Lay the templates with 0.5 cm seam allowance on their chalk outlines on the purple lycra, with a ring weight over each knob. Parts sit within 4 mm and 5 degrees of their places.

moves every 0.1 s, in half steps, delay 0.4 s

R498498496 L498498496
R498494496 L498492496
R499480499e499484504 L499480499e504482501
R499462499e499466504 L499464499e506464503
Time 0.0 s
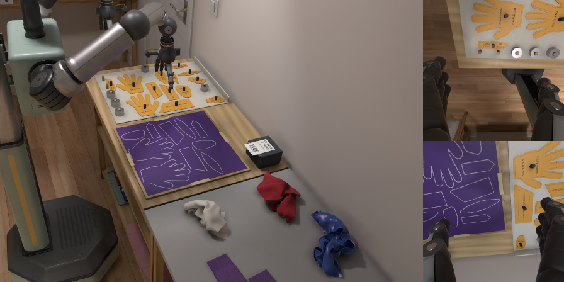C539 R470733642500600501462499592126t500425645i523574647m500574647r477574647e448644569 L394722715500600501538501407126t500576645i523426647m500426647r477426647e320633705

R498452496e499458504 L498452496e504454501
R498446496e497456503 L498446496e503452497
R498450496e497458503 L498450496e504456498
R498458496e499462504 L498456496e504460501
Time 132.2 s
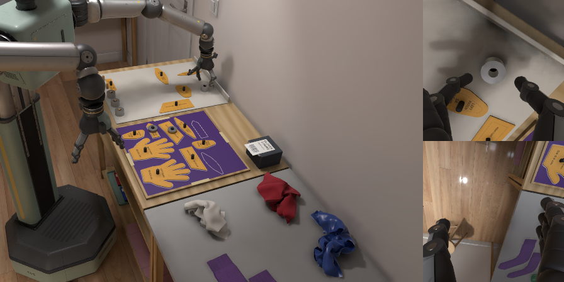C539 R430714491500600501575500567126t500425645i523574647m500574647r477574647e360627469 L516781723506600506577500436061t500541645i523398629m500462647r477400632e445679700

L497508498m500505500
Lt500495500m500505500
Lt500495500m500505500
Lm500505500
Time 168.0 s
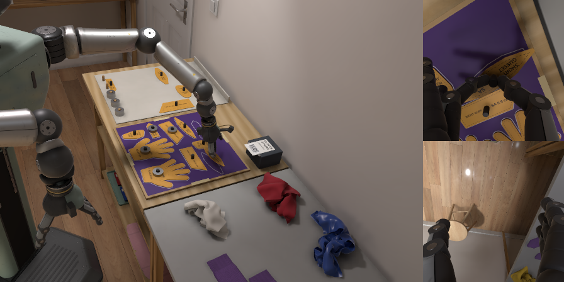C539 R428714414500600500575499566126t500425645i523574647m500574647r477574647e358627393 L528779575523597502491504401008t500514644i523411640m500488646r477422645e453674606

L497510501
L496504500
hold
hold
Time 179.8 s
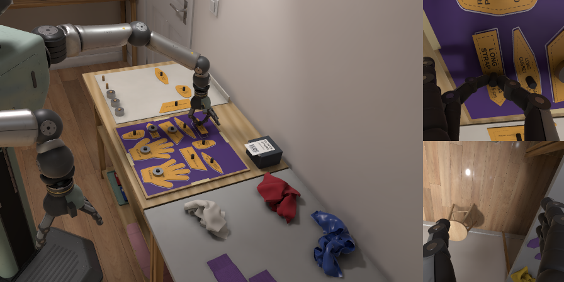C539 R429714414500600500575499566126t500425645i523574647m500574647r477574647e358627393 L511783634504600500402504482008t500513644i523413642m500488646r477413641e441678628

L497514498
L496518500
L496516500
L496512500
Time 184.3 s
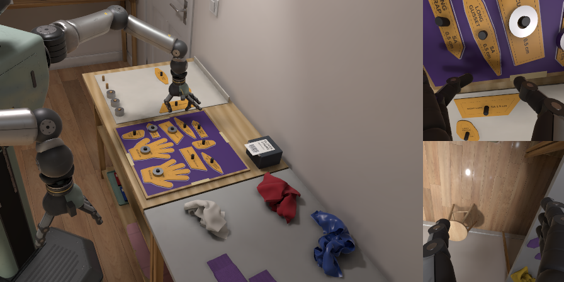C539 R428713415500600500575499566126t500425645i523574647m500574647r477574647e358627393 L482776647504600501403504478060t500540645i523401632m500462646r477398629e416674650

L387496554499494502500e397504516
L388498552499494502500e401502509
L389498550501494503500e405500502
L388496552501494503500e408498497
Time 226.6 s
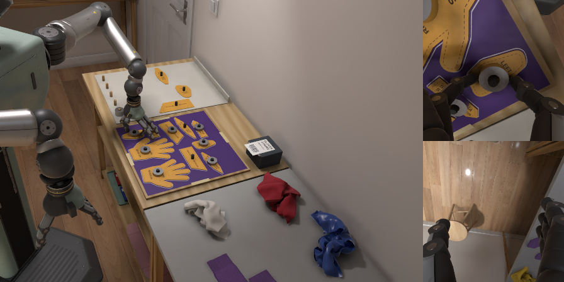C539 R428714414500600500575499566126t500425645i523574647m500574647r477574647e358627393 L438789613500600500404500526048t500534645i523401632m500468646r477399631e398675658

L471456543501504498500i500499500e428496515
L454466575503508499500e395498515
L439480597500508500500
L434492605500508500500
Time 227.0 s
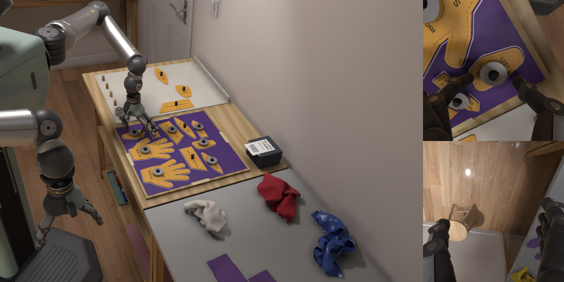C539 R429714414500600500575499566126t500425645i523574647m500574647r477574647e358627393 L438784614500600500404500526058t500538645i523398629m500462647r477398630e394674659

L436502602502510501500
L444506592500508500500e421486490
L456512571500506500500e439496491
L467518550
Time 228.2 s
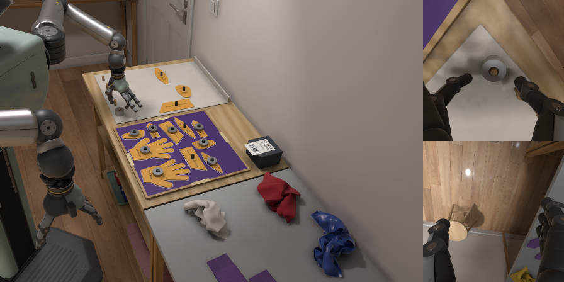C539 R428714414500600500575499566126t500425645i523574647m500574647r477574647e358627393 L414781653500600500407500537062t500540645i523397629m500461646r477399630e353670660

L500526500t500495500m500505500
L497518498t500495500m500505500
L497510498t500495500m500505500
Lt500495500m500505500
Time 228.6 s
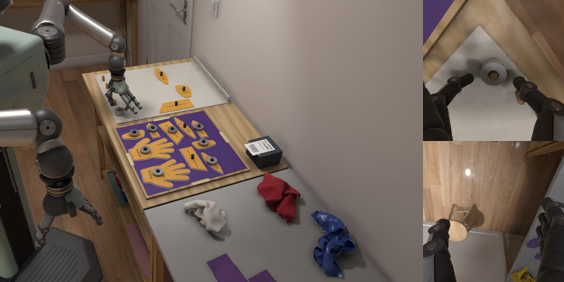C539 R428714414500600500575499566126t500425645i523574647m500574647r477574647e358627393 L414784652500600500407500537056t500538645i523397629m500464646r477399630e354670660

L498500499t500495500m500505500
Lt500495500m500505500
Lt500499500m500501500
Lt500495499i500501501m500508498r500500499
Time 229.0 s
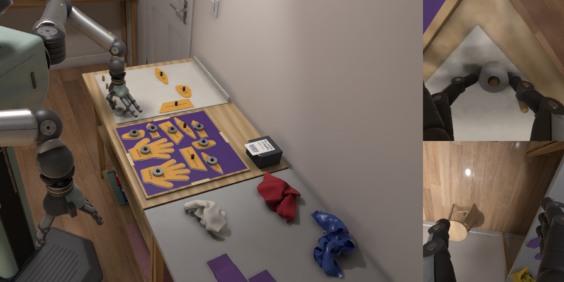C539 R428714415500600500575499566126t500425645i523574647m500574647r477574647e358627393 L414788652500600500407500537045t500533645i523397629m500470647r477399630e356672661

Lt500490497i500504504m500516495r500503503
Lt500487496i500508506m500520493r500506505
Li500507506m500519494r500507505
Lt500488497i500506505m500517495r500507505
Lt500487497i500507505m500519495r500507505
L498494499r500507504
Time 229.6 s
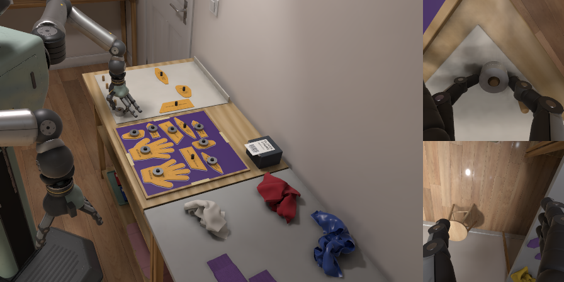C539 R428714414500600500575499566126t500425645i523574647m500574647r477574647e358627393 L414788652500600500407500537039t500530645i523399630m500473646r477401632e356672661

L498480499t500489498i500504503m500517496r500506504
L498466499t500493499i500505503m500511498r500505503e484496496
L504456497t500495499i500504502m500509498r500504502
L517452494t500494498i500501500m500510497r500502501
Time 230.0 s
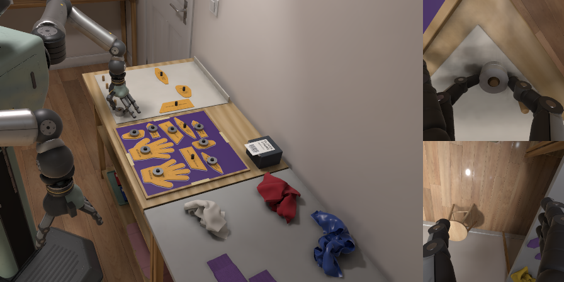C539 R428714415500600500575499566126t500425645i523574647m500574647r477574647e358627393 L414788652500600500407500537038t500529645i523407637m500473646r477409638e356672661

L551460490500506500500t500492498i500502501m500512496r500502501
L586474482500514500500t500491498i500504502m500514496r500502501
L609488476500518500500t500489497m500516495e607516509
L619496475500522500500t500488497i500504502m500518495e617520503
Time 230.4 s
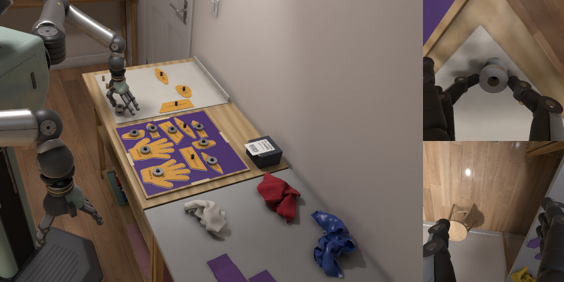C539 R428714415500600500575500566126t500425645i523574647m500574647r477574647e358627393 L415782652500600500407500537039t500529645i523414642m500473647r477416643e353671660

L621498476500524500500t500487496i500503501m500518494r500502500e624512496
L619496475501526498500i500503501e622508486
L618496474501526498500t500486496i500503501m500519494r500502501e619512475
L620496473501526498500t500487497r500502501
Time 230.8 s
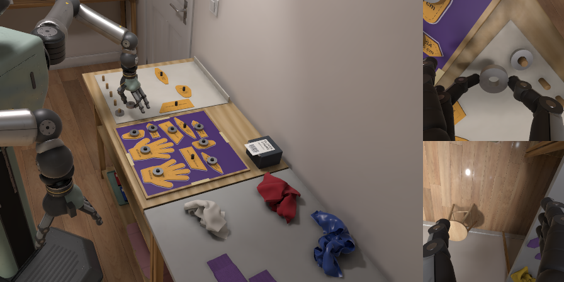C539 R428714414500600500575499566126t500425645i523574647m500574647r477574647e358627393 L432777649500600500410500544037t500529645i523417643m500475646r477418644e368671662

L619498475501526498500
L618498474501524498500
L609496476501520498500
L594496479500516500500
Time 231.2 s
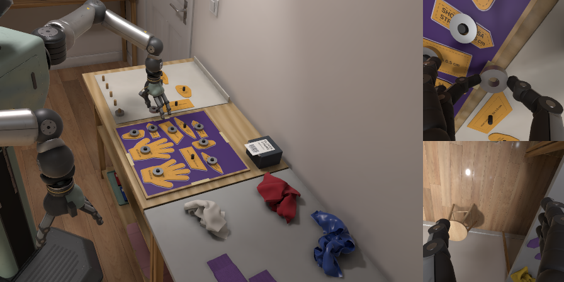C539 R428714415500600500575499566126t500425645i523574647m500574647r477574647e358627393 L459777644500600500421500561036t500528644i523421644m500475646r477420644e395674659

L572496485501512498500
L550496489501506498500
L524494495501502498500
hold
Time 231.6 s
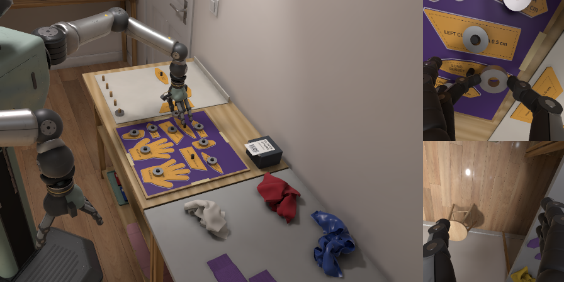C539 R429714415500600500575500566126t500425645i523574647m500574647r477574647e358627393 L486777638500600500433500574036t500528645i523422645m500475646r477422645e419676648

hold
hold
L490502492502500497500
L480508487501500494500
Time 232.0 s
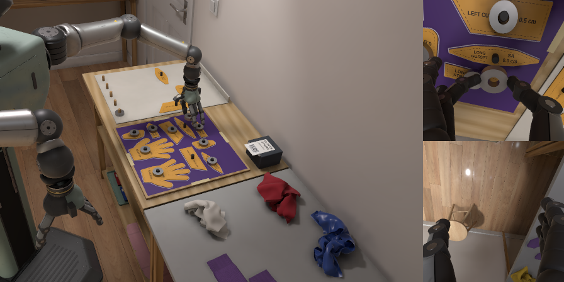C539 R429714414500600500575499566126t500425645i523574647m500574647r477574647e358627393 L498777636500600500437500578036t500528645i523422645m500475646r477422645e430677640

L476514486500500491500
L477520487500500491500
L484524491
L491524495
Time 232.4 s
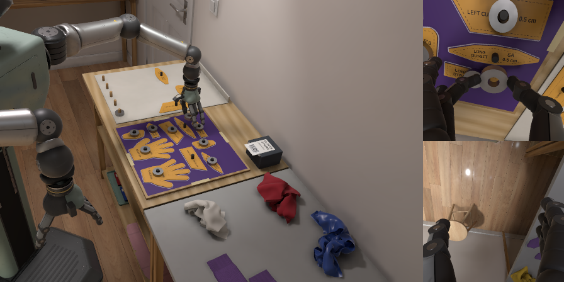C539 R428714415500600500575499566126t500425645i523574647m500574647r477574647e358627393 L498777636501600501437500578036t500528645i523422645m500475646r477422645e429677641

L498526499
L498528499
L497522498e509502491
L497512498
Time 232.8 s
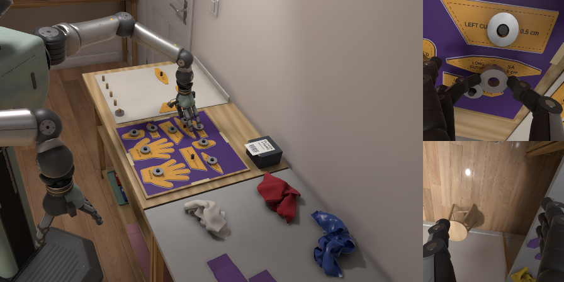C539 R428714415500600500575499566126t500425645i523574647m500574647r477574647e358627393 L494782633506600501438503578036t500528645i523422645m500475646r477422645e424678645

L498502499
hold
hold
Lt500490497m500514496
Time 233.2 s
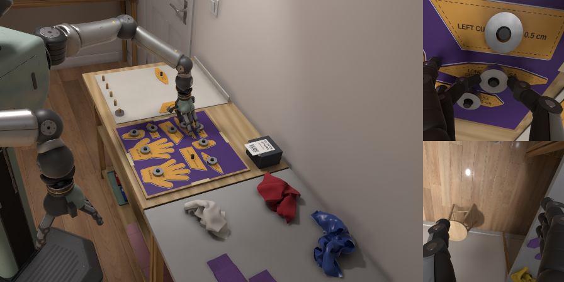C539 R429714414500600500575500566126t500425645i523574647m500574647r477574647e358627393 L494788633506600501438503578036t500528645i523422645m500475646r477422645e425680644

Lt500497499m500505499
Lt500501500m500499500
hold
Lt500501500
Lt500501500m500499500
Lt500503500m500498500
Lt500505500m500496500
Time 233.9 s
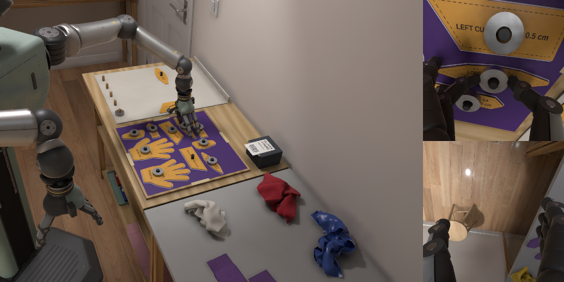C539 R428714414500600500575499566126t500425645i523574647m500574647r477574647e358627393 L494789633506600501438503578039t500530645i523422645m500473646r477422645e426680643

Lt500504500i500497499m500496500r500497499
Lt500502500i500488493r500487493
Li500484491r500486492
Li500484490r500487492
Li500487491r500487491
Li500492493r500490492
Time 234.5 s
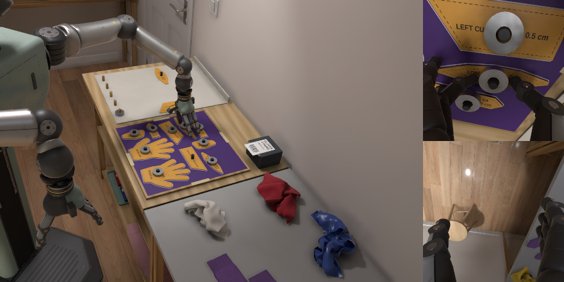C539 R428714415500600500575499566126t500425645i523574647m500574647r477574647e358627393 L494789633506600501438503578047t500534645i523420644m500469646r477420644e426680643

Lr500493494
L498496499t500502500i500498498m500498500
L498482499t500505500i500498498m500494500r500496496
L496466500t500507500m500493500
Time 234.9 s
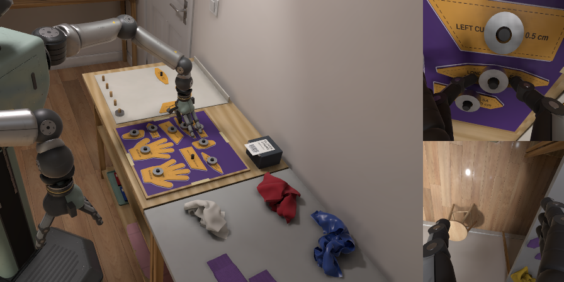C539 R428714414500600500575499566126t500425645i523574647m500574647r477574647e358627393 L494789633506600501438503578048t500534645i523401632m500468646r477402633e426680643

L483454502
L468452505t500503500
L437460515i500497498
L405474523499500502500
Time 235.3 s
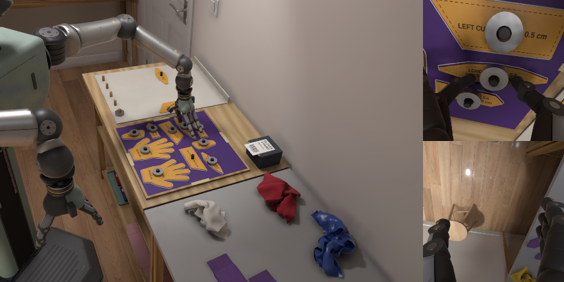C539 R429714415500600500575500566126t500425645i523574647m500574647r477574647e358627393 L494786633506600501438503578054t500536645i523401633m500465646r477401632e425679644

L389484527i500496496
L383492529498500503500i500497497
L381498528500500504500
L382500526500500504500e407492524
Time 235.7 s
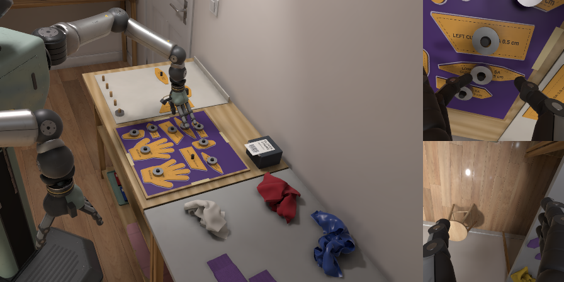C539 R429714414500600500575499566126t500425645i523574647m500574647r477574647e358627393 L483778636506600501438503578061t500540645i523401633m500461646r477401632e416676650

L382498526e398492519
L381498528498500503500e394490514
L379500529e397482504
L383502529500500504500e400482499
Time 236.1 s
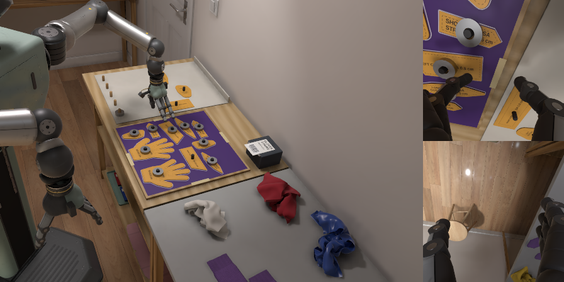C539 R428714415500600500575499566126t500425645i523574647m500574647r477574647e358627393 L458777642504600501438502578061t500540645i523398629m500461646r477401632e394673659

L397508525e414486493
L411516519e430488491
L438522513e458492493
L463526509e481500496
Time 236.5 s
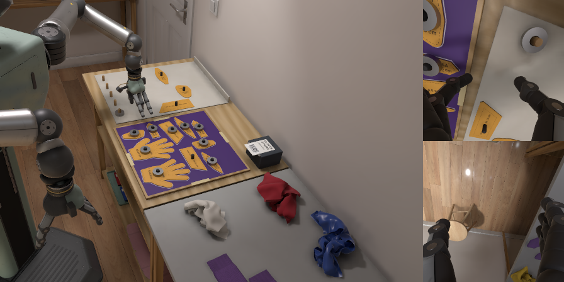C539 R428714415500600500575499566126t500425645i523574647m500574647r477574647e358627393 L432777648502600500438501578061t500540645i523398629m500461646r477401632e370670662

L484518505
hold
hold
L497498498
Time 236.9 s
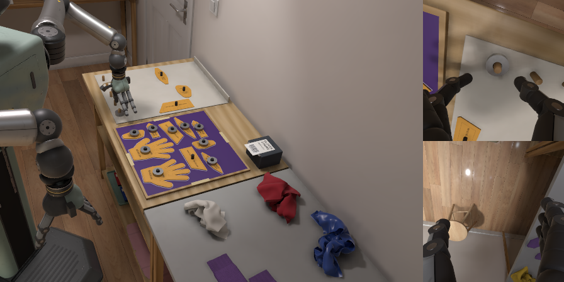C539 R428714414500600500575499566126t500425645i523574647m500574647r477574647e358627393 L415781652501600500438501578061t500540645i523398629m500461646r477401632e355668661

hold
hold
L498512499499500502500t500497500m500503500r500496497
L498526499t500495500m500505500
L500532500
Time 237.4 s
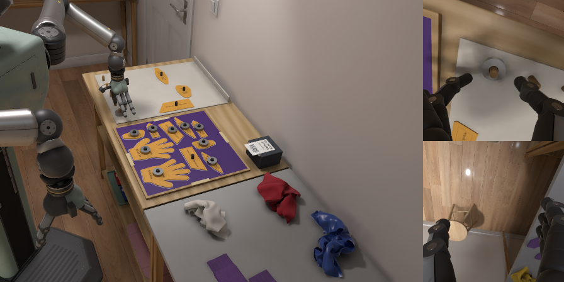C539 R428714414500600500575499566126t500425645i523574647m500574647r477574647e358627393 L414783653501600500437500578061t500540645i523398629m500461646r477401632e354668660

L498532499t500495500m500505500
L498524499t500495500m500505500
L498512499t500495500m500505500
Lt500495500m500505500
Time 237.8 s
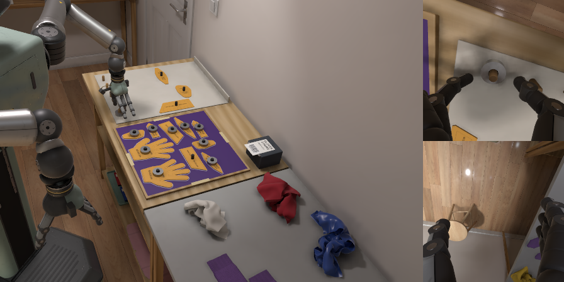C539 R428714414500600500575499566126t500425645i523574647m500574647r477574647e358627393 L414786652500600500437500578057t500538645i523398629m500463646r477399630e356669661

L498500499t500495500m500505500
Lt500495500m500505500
Lt500495500m500505500
Lt500499500m500501500
